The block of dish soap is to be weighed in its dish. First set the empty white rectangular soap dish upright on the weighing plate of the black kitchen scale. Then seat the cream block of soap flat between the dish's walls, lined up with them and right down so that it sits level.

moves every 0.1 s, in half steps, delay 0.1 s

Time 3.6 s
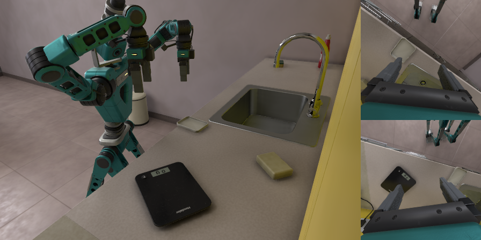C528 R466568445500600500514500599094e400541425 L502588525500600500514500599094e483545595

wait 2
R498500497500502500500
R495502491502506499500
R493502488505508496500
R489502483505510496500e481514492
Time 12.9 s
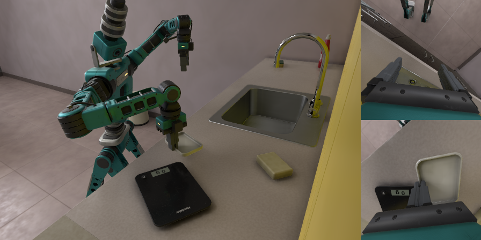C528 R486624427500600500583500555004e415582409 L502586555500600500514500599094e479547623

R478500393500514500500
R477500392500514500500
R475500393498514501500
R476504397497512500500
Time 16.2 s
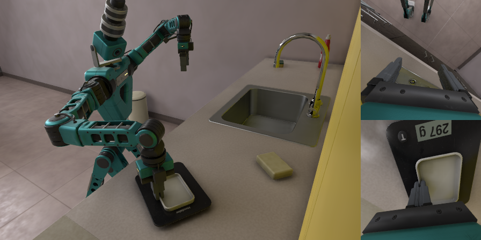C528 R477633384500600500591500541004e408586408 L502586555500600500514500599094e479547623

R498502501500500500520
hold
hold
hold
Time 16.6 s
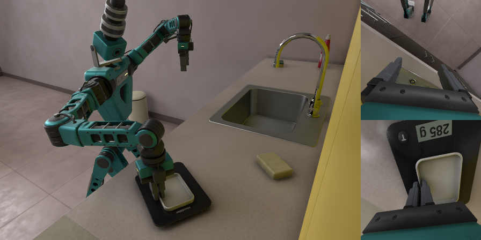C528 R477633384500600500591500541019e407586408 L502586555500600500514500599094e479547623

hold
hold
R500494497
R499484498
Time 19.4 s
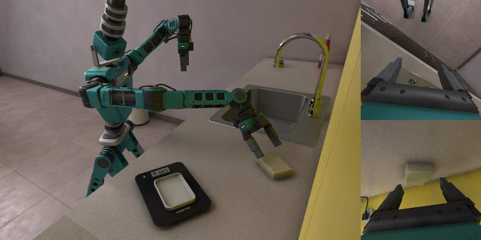C528 R572626424545569444578500562094e474584453 L502586555500600500514500599094e479547623

hold
hold
hold
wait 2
R502498499
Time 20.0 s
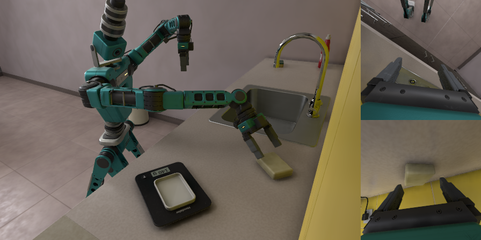C528 R572626425545569444578500562094e474584453 L502586555500600500514500599094e479547623

hold
hold
hold
R500510500
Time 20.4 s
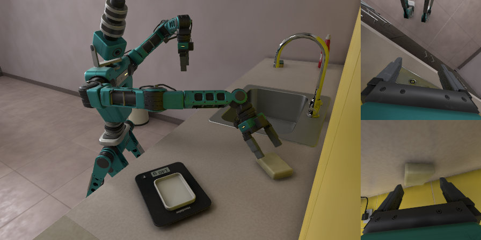C528 R572626424545569444578500562094e474584453 L502586555500600500514500599094e479547623

R500520500
R502528499
R500530500
R500526500
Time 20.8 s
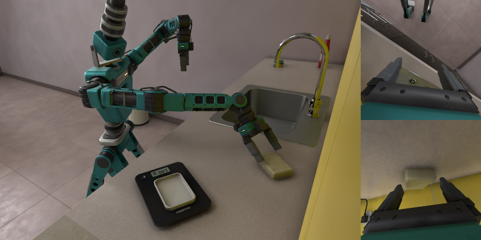C528 R573631424545569444578500562094e475586454 L502586555500600500514500599094e479547623

R499516498
R500508500
hold
hold
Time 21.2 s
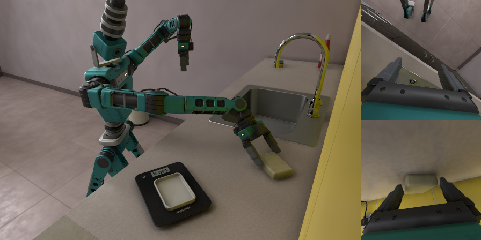C528 R573634424545569444578500562094e475588454 L502586555500600500514500599094e479547623

hold
R500500500498500501474
hold
hold
hold
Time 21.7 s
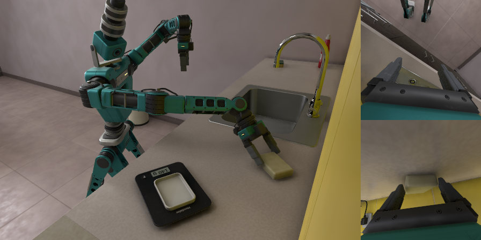C528 R573634424544569443578501562078e475588455 L502586555500600500514500599094e479547623

hold
hold
R494500499
R487500500500500500494
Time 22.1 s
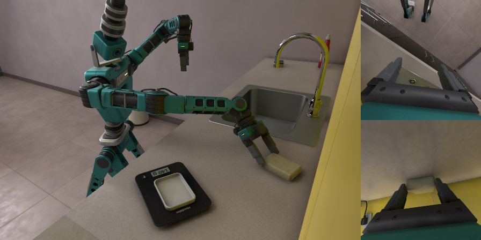C528 R573634425545569443578500562073e475588455 L502586555500600500514500599094e479547623

R472500499
R454500500
R437500501
R427500501
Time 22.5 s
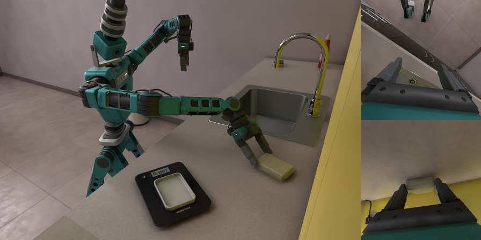C528 R563634425545569443578500562073e467583441 L502586555500600500514500599094e479547623

R421500503
R418498502
R418498502
R420498501
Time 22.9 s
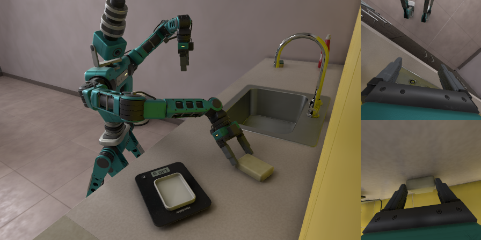C528 R545634425545569443578500562073e455580427 L502586555500600500514500599094e479547623

R427498501
R437498501
R454498503
R473498501
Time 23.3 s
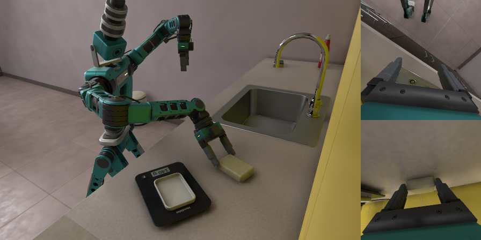C528 R531634425545569443578500562073e445580420 L502586555500600500514500599094e479547623

R487498500500500500500
hold
hold
R500498500
hold
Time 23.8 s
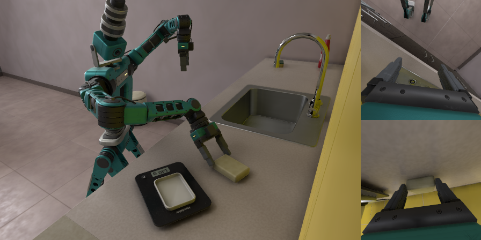C528 R530634425544570444578500562073e443580419 L502586555500600500514500599094e479547623

R500498500500500500521
hold
hold
hold
hold
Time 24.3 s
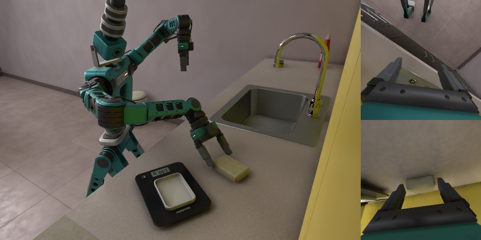C528 R530633425544570444578500562093e443580419 L502586555500600500514500599094e479547623

hold
R500502500501500502500
R502502499505500504500
R505502494511500507500
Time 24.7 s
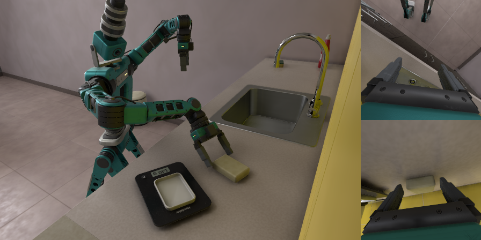C528 R530634425544571445578500562094e443580419 L502586555500600500514500599094e479547623

R509504488515500513500
R512504486522500518500
R513504485526500520500
R513504485529500521500
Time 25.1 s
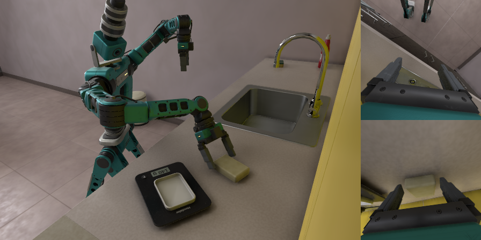C528 R532635422533584457578501562094e445579420 L502586555500600500514500599094e479547623

R512504483529500521500
R513502485527500522500
R513502485527500522500
R512500486525500519500
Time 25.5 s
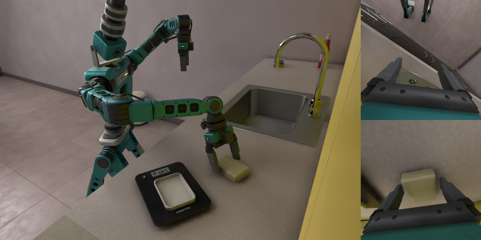C528 R535635419518595476578501562094e452580425 L502586555500600500514500599094e479547623

R509500488522500516500
R507500492516500511500
R504500495508500507500
R500500497502500503500
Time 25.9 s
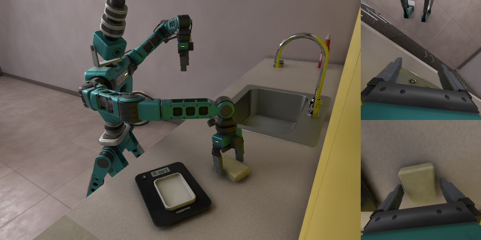C528 R537635417509599489578500563094e458581430 L502586555500600500514500599094e479547623

hold
hold
R502500499500500500473
hold
R500500500
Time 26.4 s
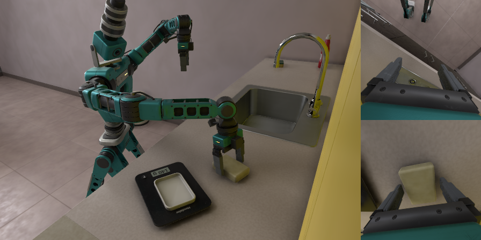C528 R537635417509599489578500563089e459581431 L502586555500600500514500599094e479547623

hold
hold
hold
R500494500
R500480500500500500493
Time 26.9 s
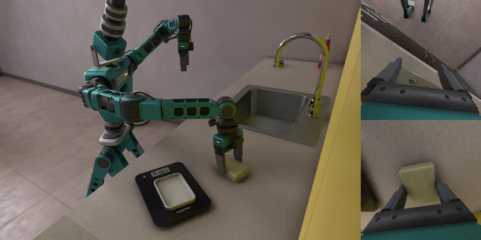C528 R537635417509599489578500563073e459581431 L502586555500600500514500599094e479547623

R498456497500502500500
R492430496500504500500
R472426486500506500500
R440442468500510500500
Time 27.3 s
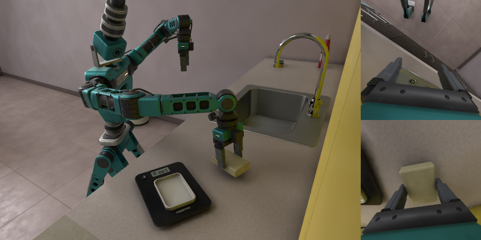C528 R535625416508599489579500561073e456576430 L502586555500600500514500599094e479547623

R418466452500514500500
R408486450500516500500
R405496449500516500500
R404500448500516500500
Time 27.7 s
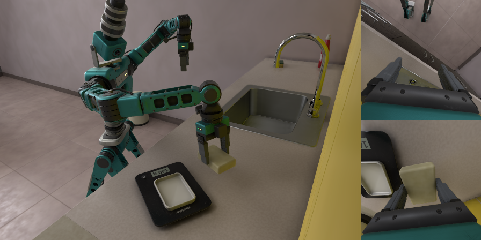C528 R517619406507599488585500552073e438576417 L502586555500600500514500599094e479547623

R406500447500514500500
R407502448501514502500
R417508455501512502500
R432516464500508500500
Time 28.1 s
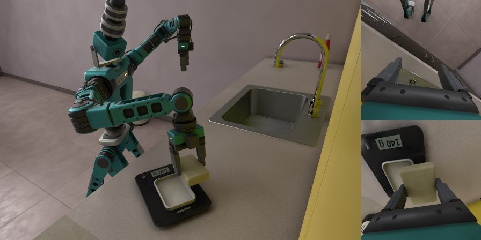C528 R497619394506599487590500543073e420580410 L502586555500600500514500599094e479547623

R453520476500504500500
R477518487
R495512496
R500504500
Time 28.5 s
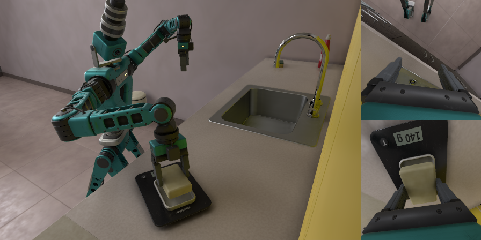C528 R488623390506599487592500540073e414582409 L502586555500600500514500599094e479547623

hold
hold
R500506500
R498516501
R497520500
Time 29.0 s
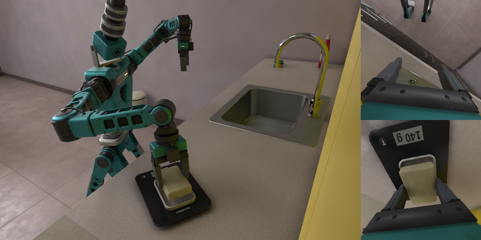C528 R488625390506599487592500540073e413583409 L502586555500600500514500599094e479547623

R499520498
R500516500
R500512503
hold
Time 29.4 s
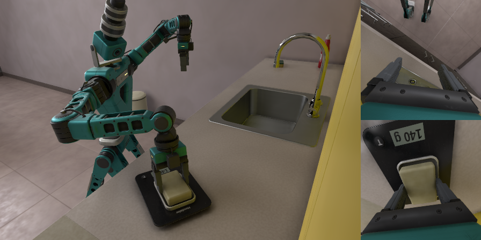C528 R488629389506599487592500540073e413584409 L502586555500600500514500599094e479547623

R500500500
hold
hold
R500502500500500500516
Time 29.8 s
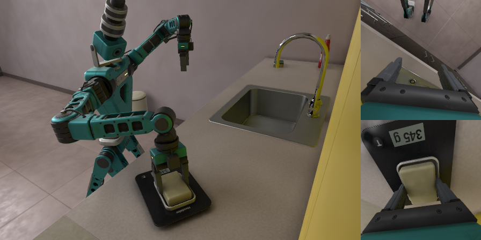C528 R488630390506599487592500540073e413584409 L502586555500600500514500599094e479547623

hold
hold
hold
R500498500
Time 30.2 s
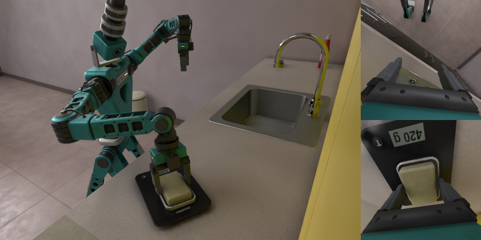C528 R488630390506599487592500540089e413584409 L502586555500600500514500599094e479547623

R500490500
R500476500500500500505
R498454501
R496436505e502478503
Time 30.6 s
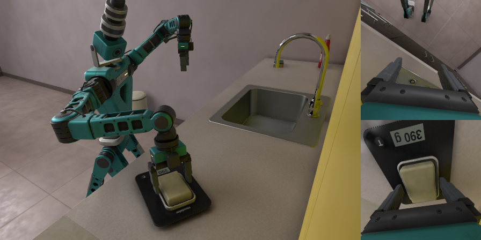C528 R488626390506599487592500540094e413583409 L502586555500600500514500599094e479547623

R486428518
R476426528
R472442532
R472462529
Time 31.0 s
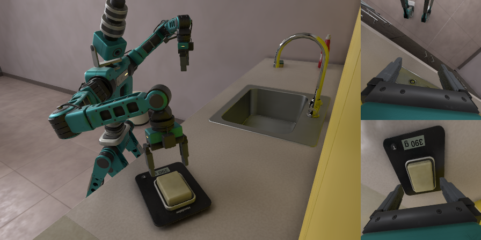C528 R484610394506599487592500540094e411580409 L502586555500600500514500599094e479547623

R482478522
R491488512
R496496505
R498500501
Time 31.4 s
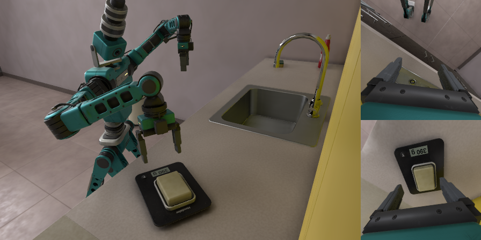C528 R481606398506599487592500540094e410580409 L502586555500600500514500599094e479547623

hold
hold
hold
hold
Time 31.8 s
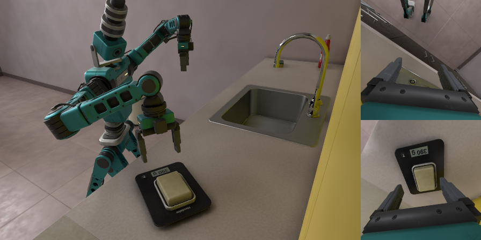C528 R481606398506599487592500540094e410580409 L502586555500600500514500599094e479547623

hold
hold
hold
hold
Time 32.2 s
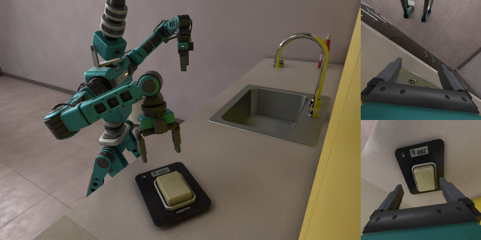C528 R481606398506599487592500540094e410580409 L502586555500600500514500599094e479547623

done
